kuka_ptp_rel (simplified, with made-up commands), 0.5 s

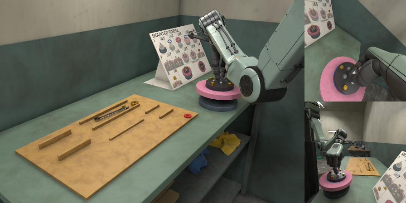R joints 19 24 92 -34 -96 52, 610 -295 135, -1 -3 -100, 15 -99 3, 6, tips 20 38 149, 21 73 151, 8 54 76, -14 51 67. Torso joints 734. Base. Camera -116 556 493, 75 -52 -41, -57 -83 0

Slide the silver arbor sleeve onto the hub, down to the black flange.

PTP_REL {A1 -0.04, A2 -0.13, A3 -0.58, A4 0.02, A5 0.57, A6 0.43}
GRIP(7.8)
SET_thumb({thumb_x -1.9, thumb_y -16.9, thumb_z 4.9})
SET_index({index_x -3.1, index_y 18.0, index_z 5.9})
